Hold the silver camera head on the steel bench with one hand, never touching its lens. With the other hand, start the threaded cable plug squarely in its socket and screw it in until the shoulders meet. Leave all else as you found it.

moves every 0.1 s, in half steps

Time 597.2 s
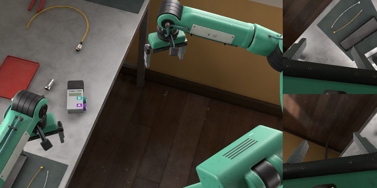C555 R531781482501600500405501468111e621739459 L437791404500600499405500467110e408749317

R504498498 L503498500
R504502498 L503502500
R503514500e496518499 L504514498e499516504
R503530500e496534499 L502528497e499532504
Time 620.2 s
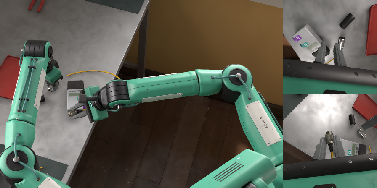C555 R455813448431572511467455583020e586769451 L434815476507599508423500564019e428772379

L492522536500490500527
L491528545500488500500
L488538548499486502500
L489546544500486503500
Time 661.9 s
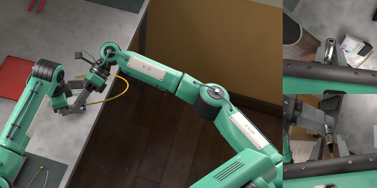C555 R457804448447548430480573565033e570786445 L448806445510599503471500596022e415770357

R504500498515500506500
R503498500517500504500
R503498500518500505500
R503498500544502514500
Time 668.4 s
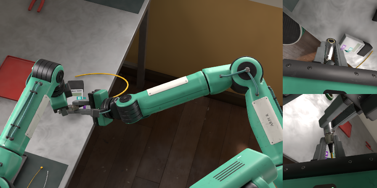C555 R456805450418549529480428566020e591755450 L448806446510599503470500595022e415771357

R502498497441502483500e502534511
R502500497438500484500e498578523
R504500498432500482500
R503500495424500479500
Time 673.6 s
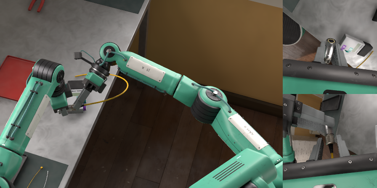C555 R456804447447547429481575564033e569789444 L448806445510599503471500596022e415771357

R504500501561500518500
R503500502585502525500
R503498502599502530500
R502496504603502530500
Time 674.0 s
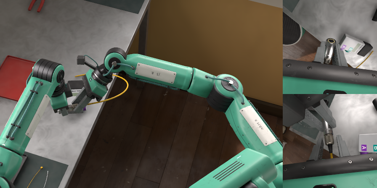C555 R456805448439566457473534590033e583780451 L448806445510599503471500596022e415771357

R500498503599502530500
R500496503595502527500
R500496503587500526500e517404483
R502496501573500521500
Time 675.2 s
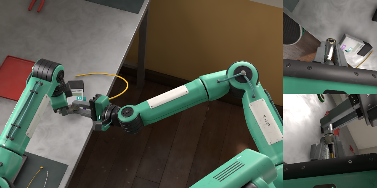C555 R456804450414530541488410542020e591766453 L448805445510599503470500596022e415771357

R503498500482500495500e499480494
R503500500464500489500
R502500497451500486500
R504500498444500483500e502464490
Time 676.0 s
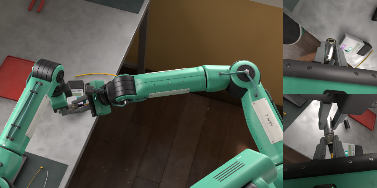C555 R456805449424564509474458587020e591767453 L448805446510599504470499596022e415771357

R503498495418500477500
R503498495417500476500
R503498495417500476500
R503498495417502476500
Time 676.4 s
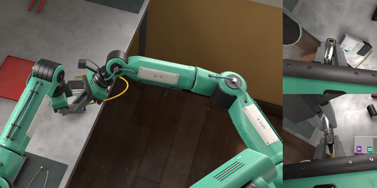C555 R456805448438568461472527592020e581781451 L448805446509599504471499596022e415770357

R503496495419502476500
R503494495432502479500
R502496497445502484513
R504496498468502490500
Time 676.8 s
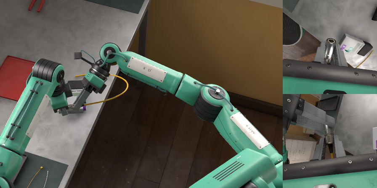C555 R456804447447548430479573565032e569788444 L448806445510599503471500596022e415771357

hold
R504498498515502506500
R503500500540502513500
R502500501570502519500
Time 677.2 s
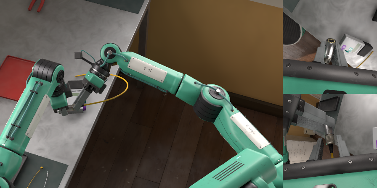C555 R456804448445552435478567571033e572788446 L448806445510599503471500596022e415771357

R502500501591502527500
R503498502601500529500
R504498505603500530500
R502496504600502531500
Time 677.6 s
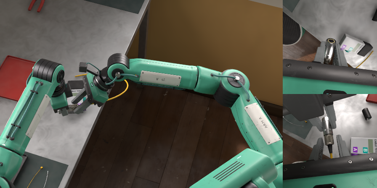C555 R456805449432571481472498596033e587775453 L448805445510599503471500596022e415771357

R500496503596502530500
R502496501583500524500
R503496500570500519500
R502496501562500519500
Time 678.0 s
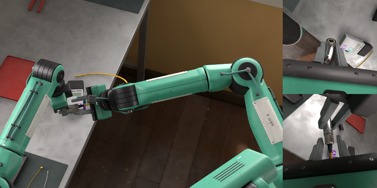C555 R456805450420555522478438575033e592759451 L448805445510599503471500596022e415771357

R500496503562500519500
R500494503562502519500e490550510
R501492498546502515500
R502492497521500508500
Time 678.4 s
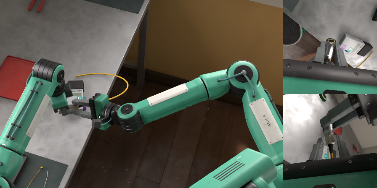C555 R456804450414532540487411544033e591766453 L448806446510599503471500596022e415771357

hold
hold
R503498500499500502477
R502498501
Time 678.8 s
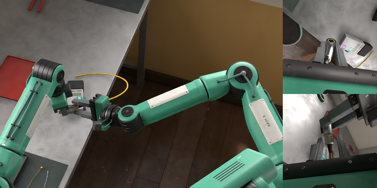C555 R456804450414530541488410542032e591767453 L448806445510599503471500596022e415771357

R502500501497500500500
R503498500485500497500
R503500500470500491500
R503500500454500485500e499452487
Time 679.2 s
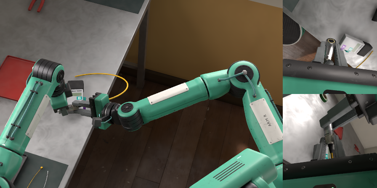C555 R456804450415537537486416552020e592765453 L448806446510599503470500595022e415771357

R504500498442500482500e499456487
R502500497437502483500e498500499
R503500500437502483500e496550512
R503500500435500481500
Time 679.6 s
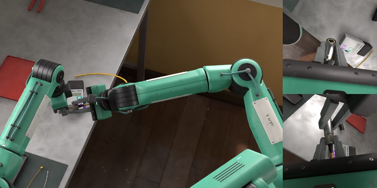C555 R456805449422560514476449583020e592764452 L448805445510599504471499596022e415771357

R503500500430500481500
R502498497437500483500
R503498495449500486513
R502498497465502490500
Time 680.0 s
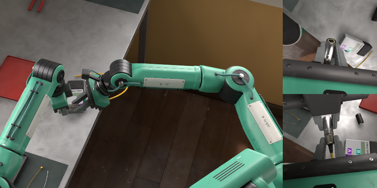C555 R456805449430570483471495596030e588775453 L448805446509599503471500596022e415771357

R502498497482502495500
R503496500505500503500
R504498501528500509500
R503498502553502515500
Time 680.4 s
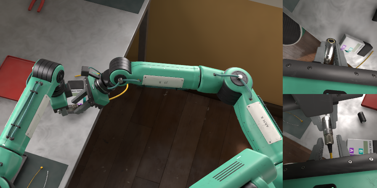C555 R456805449431570482472497596033e588775453 L448806445510599503471500596022e415771357

R500496503576504521500
R502496501581502524500
R503496500573500521500
R503498500565500519500
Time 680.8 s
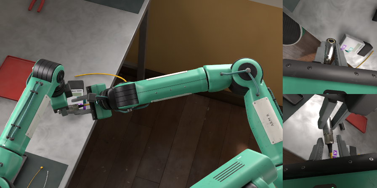C555 R456805450420556521478440577033e592760451 L448805445510599503471500596022e415771357

R502496501561500518500
R500494503561500518500
R502492501553502518500e492546509
R501494498531500512500e492530504
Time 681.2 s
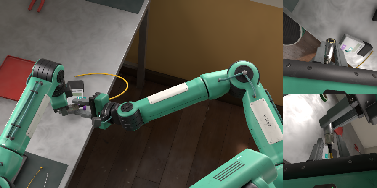C555 R456804450414532540488412545033e591767453 L448806446510599503471500596022e415771357

hold
hold
R503496500500502500468
R504494498498502499500
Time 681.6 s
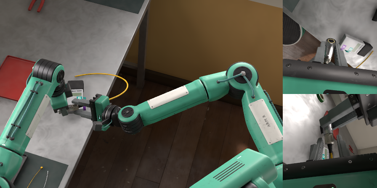C555 R456804450414529541489410541025e591768453 L448806445510599503471500596022e415771357

R504496498486500495500
R504496498472500491500
R504500498454500485500
R502500497441500483500e503468492
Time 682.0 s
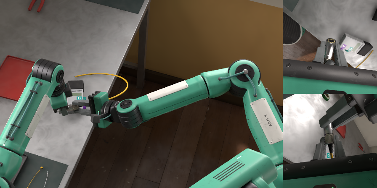C555 R456804450416540537484417554020e591762452 L448805445511599503471500596022e415771357

R502498497434500483500e502512504
R504498498432502482500e496552512
R504498498432502482500
R502498497434500483500
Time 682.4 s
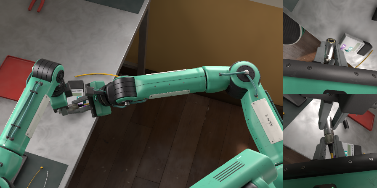C555 R456805449423563510475456586020e591768453 L448805446510599504471499596022e415771357

R503496495443500484500
R503496495450502487500
R504496498458502490500
R504496498467502492500
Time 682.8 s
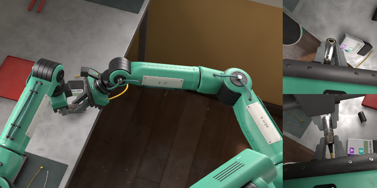C555 R456805448432570479471500596020e586777453 L448805445510599503471500596022e415771357

R504494498471502492500
R504494498475502494500
R503496500479502495500
R503496500482502495500
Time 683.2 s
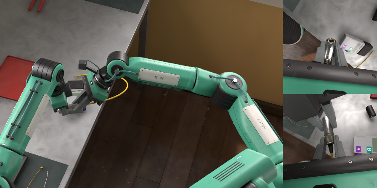C555 R456805448436569467472519594020e583781452 L448805446510599502471501596022e416771357

R503496500488502496500
hold
R503496500497502500500
hold
R503496500497502500531
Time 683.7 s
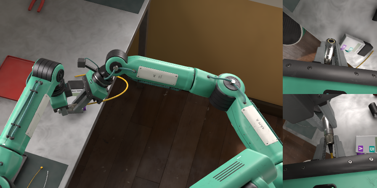C555 R456805448437569464472524593020e582781451 L448805445510599502471501596022e416771358

hold
hold
R504498498
R506498499
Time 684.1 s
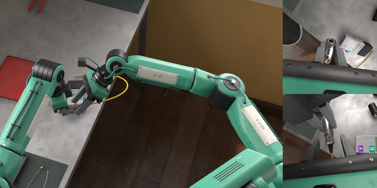C555 R456804448437568463473524593051e582781451 L448806445510599503471500596022e415771357

R512490504
R519480508
R530468513502500501500
R541462514 L504496501
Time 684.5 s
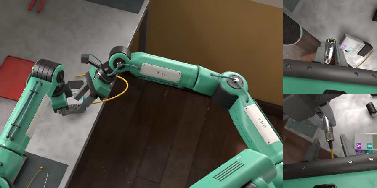C555 R459801450436568464473524593051e585780453 L448806445510599503471500596022e415771357

R555454504504500501500 L504500512500496500500
R568448494508500503500 L502502528500492500500
R576448478512500504500 L501506544501488498500
R580454466514500505500 L501508562503484500500
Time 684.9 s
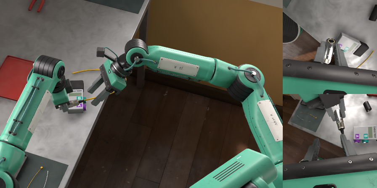C555 R471792450435569467473520594051e599774457 L448806450510599503467500594022e417771362

R572460463514500505500 L501512576503478500500e533494562
R561466469512500504500 L498514587501474498500
R546474476509500501500 L490518591503470500500
R533482481 L480524588503466500500
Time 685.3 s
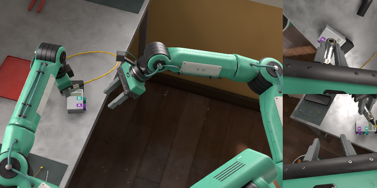C555 R485784443433570474473510596051e613768458 L447810467511599505452500587022e425771375

R518490488503498500500 L466528581503462500500
L451532573502458501500
L441538564502456501500e546514556
L438540554502458501500e547516552
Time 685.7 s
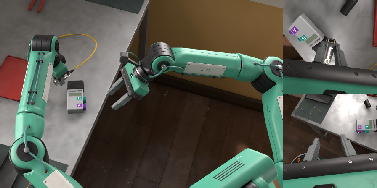C555 R487783442433570475472508596051e615767458 L437818486508599509426500567022e434774388

L446542543502464501500e545524548
L458546532502472501500e541528543
L476548517502482501500e527526528
L490544508
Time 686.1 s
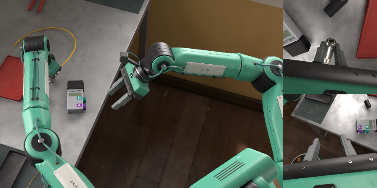C555 R487783442433570475472508596051e615767458 L428827493506599511414500551022e441778395

L497534500502498501500
L502524497
L502514497
L504508498
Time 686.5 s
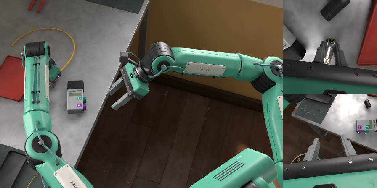C555 R487783442433570475472508596051e615767458 L427835494506599511413499550022e441782395

L504504498
hold
L502498497
hold
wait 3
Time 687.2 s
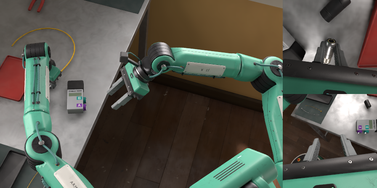C555 R487783442433570475472508596051e615767458 L427836494506599511413499550022e441782395

L502498497
L502500497
L502502497
L502496497
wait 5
L503498500500500500510
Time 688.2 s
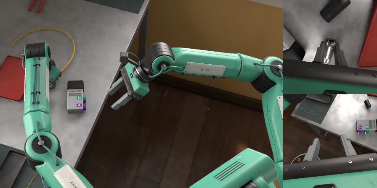C555 R487783442433570475472508596051e615767458 L427836493506599511413499550022e440782395

hold
hold
hold
L502492497500500500504
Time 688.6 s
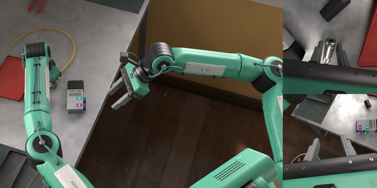C555 R487783442433570475472508596051e615767458 L427836494506599511413500550032e441782395

L502482497
L503466495500500500515
L505450493
L510436482
